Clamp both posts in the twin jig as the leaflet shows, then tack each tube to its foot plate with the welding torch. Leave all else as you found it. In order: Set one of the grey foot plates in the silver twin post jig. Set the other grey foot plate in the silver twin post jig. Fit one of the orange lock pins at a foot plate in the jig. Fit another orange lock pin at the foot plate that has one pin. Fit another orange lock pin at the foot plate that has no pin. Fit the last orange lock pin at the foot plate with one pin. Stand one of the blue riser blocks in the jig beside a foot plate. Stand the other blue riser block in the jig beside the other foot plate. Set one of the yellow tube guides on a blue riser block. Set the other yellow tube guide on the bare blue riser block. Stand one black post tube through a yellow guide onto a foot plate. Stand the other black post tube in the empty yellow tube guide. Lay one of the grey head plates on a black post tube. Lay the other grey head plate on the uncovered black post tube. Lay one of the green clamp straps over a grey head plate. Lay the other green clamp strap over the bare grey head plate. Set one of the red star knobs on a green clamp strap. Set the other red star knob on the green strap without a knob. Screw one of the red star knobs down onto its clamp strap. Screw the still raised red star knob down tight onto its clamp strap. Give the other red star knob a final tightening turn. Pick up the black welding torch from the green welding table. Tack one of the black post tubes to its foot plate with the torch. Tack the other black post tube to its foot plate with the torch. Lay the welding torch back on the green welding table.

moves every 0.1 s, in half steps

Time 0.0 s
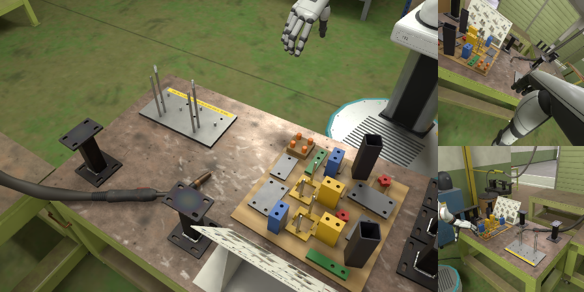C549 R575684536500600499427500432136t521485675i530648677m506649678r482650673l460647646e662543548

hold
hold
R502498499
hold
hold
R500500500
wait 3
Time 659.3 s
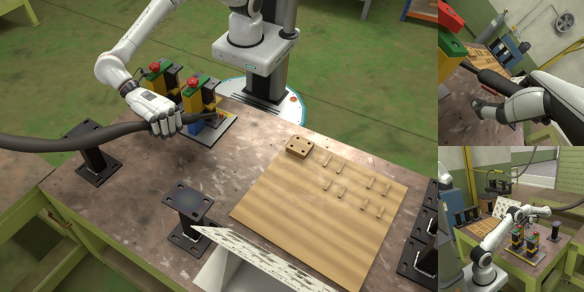C549 R452702432519591463584466457000t606525655i528547641m510539604r489541599l473542588e472626543

Rm500501499
hold
hold
hold
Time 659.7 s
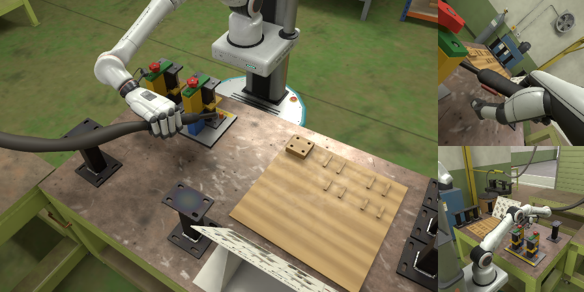C549 R452702432519591463584466458000t606525655i528547641m510539604r490541599l473542588e472626543

Ri499495495
hold
hold
Rt499482501
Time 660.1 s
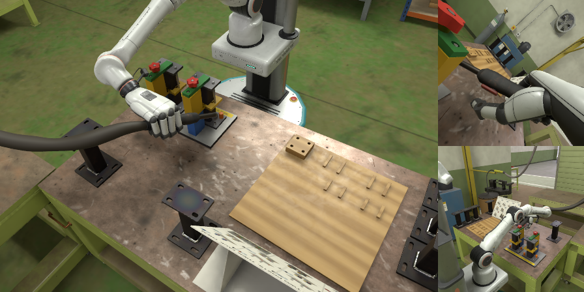C549 R452701432519591463584466457000t606525655i527546640m510539604r490541599l473542588e472626543

Rt502505498
Rt497531500m499501500
Rt497534500
Rt495533498r500501499
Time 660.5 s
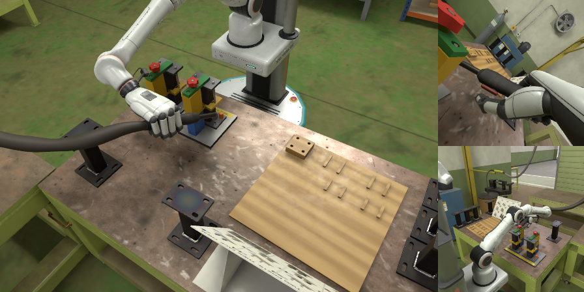C549 R452702432519591463584466457000t606539655i527546640m509539605r490541599l473542588e472626543

Rt492532495
Rt490532494
Rt489531493
Rt489531492m500500497r500501500
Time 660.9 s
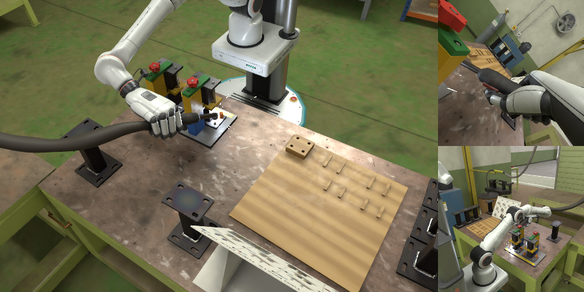C549 R452702433518591463584466458000t598565656i528548641m509540605r490541598l473542588e472626543

Rt488531492i499495497m500500496
Rt487530492i499495497r500501500
Rt487530492
Rt487529492i499493494l498501499
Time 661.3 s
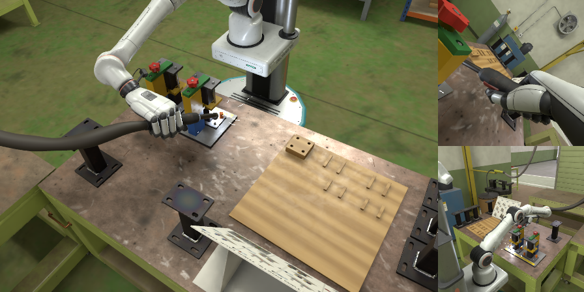C549 R452702433518591463585467460000t596568657i528550644m509541604r490541598l474543587e472626543

hold
hold
R500494500
hold
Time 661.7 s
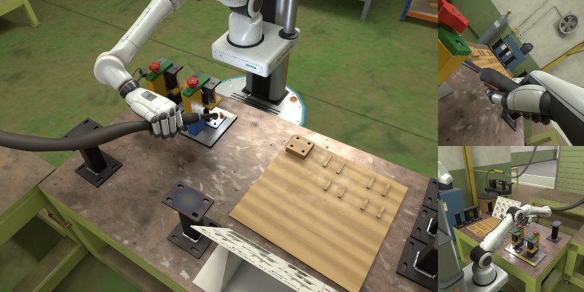C549 R452702433518591464586467460000t596568658i528550643m509541604r490542598l474543588e472627543

hold
hold
hold
hold
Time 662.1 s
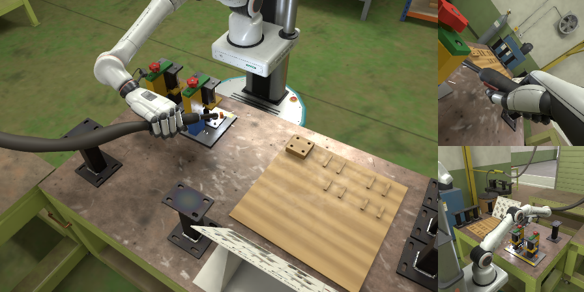C549 R452702433518591463586467460000t596568658i528550643m509541604r490542598l474543588e472627543

hold
hold
hold
hold
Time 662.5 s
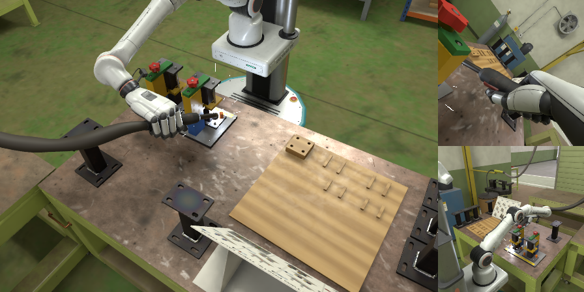C549 R452702433518591463585467460000t596568658i528550643m509541604r490542598l474543588e472627543

hold
hold
hold
hold
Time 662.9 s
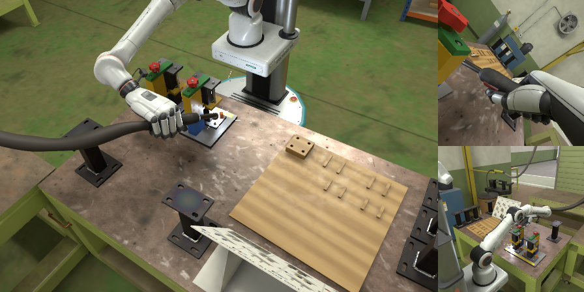C549 R452702433518591463585467460000t596568658i528550643m509541604r490542598l474543588e472627543

hold
hold
hold
hold
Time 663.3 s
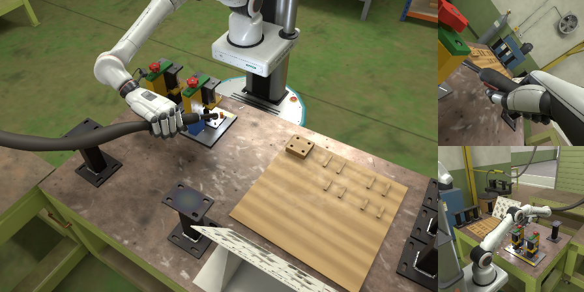C549 R452702433518591463585467460000t596568658i528550643m509541604r490542598l474543588e472627543

hold
hold
hold
Rt501506497i499496497m500500499l499500500
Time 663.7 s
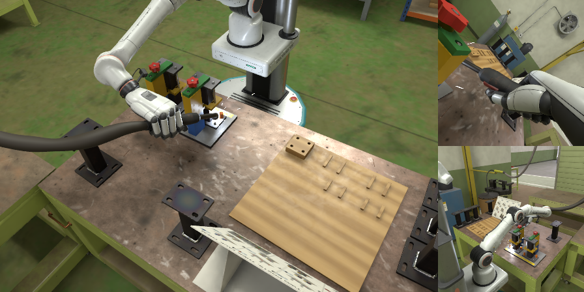C549 R452702433518591463585467460000t596568658i528550643m509541604r490542598l474543588e472627543

Rt523465495i500501500m500500499
Rt523468493i500499500
Rt525469487i500499500
Rt516481486m500500499
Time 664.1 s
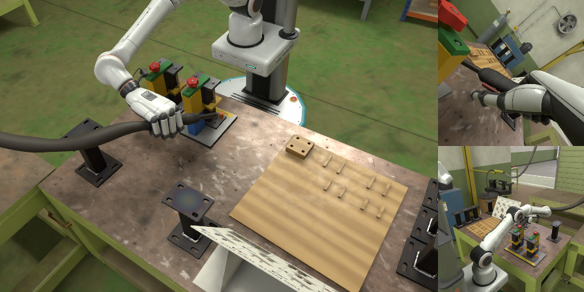C549 R452702432518591463585467459000t620536651i528551645m509541605r490542598l474542588e472626543

Rt506478493
Rt500474496i500499498
Rt497472497m500500499
Rt499479496
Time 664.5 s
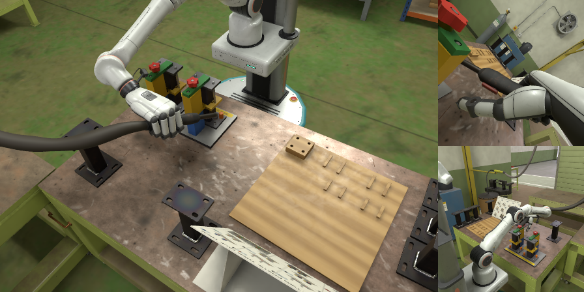C549 R452702432518591463585467459014t626510643i528551644m509540605r490542598l473542589e472626543

hold
Rt500496499
Ri500499500
hold
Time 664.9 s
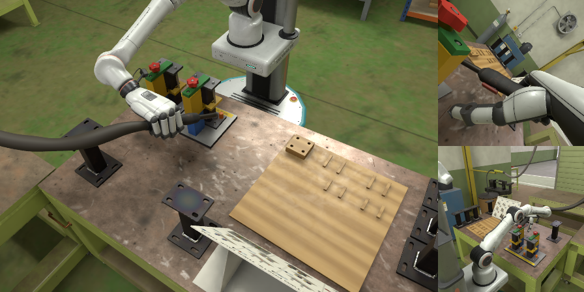C549 R452702432518591463585467459030t626494640i528551643m509540605r490542598l473542589e472626543

hold
hold
hold
hold
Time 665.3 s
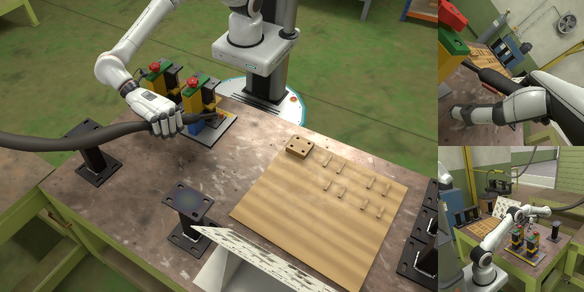C549 R452702432518591463585467459030t625494640i528551644m509540605r490542598l473542589e472626543

Ri500498499
hold
Rr500500501
hold
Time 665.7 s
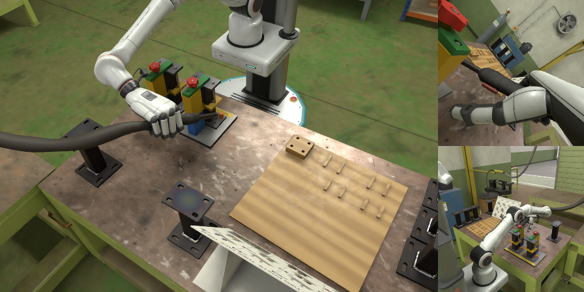C549 R452702432518591463585467459030t625494640i528551644m509540605r490542598l473542589e472626543

hold
hold
hold
R506484490
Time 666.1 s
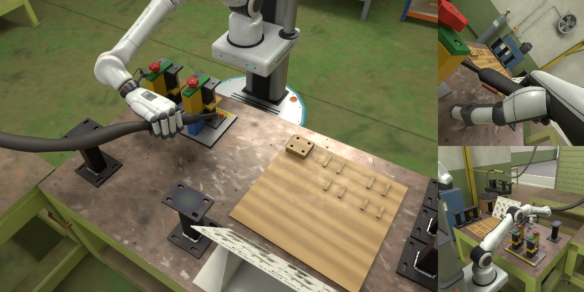C549 R452702432518591463585467459030t625494640i528551644m509540605r490541599l473542589e472626543

R511470477
R517462467
R517460467499500503500r500500499
R512456474499502503500l500500499
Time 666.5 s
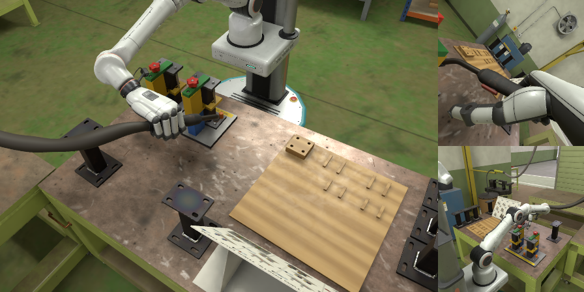C549 R455696426517591462585467460030t626494640i528550644m509540606r490541599l473542589e473628541

R505452487500506500500
R497438504502514499500
R492422520504522498500
R486410527510526497500
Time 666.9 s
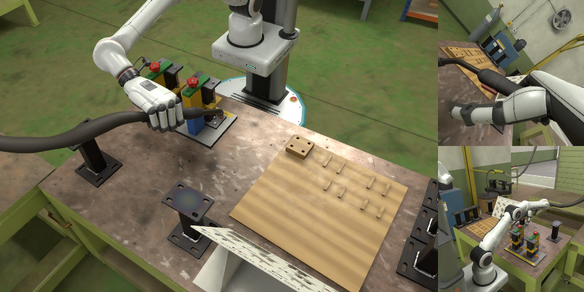C549 R455684425515591462580466451030t626494640i528550644m509540606r490541599l474542589e476621544

R484408530518526496500
R478412533523522497500i500500499
R471416536526516503500
R459428544525510510500
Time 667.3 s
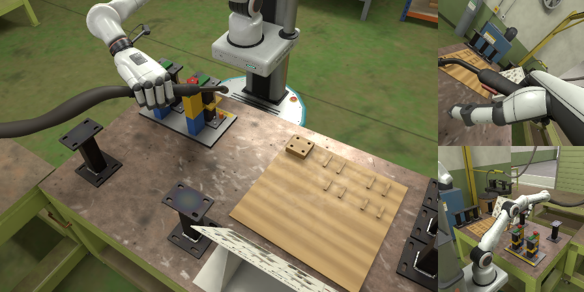C549 R449666432511596473570474434030t626494640i528550643m509540606r490541599l474542589e478614550

R449442550520504514500
R440458554515498517500
R434474557510492515500
R427494556504490509500
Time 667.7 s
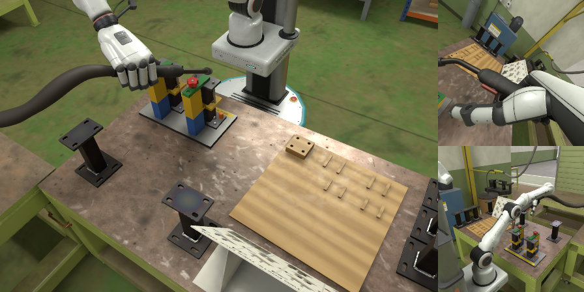C549 R436658443500599483572488432030t626494640i528550643m509540606r490541599l474542589e474616550

R426512550502492504500i500499500
R432536538496492502500
R442554526491492500500
R453570514489494501500m500500498
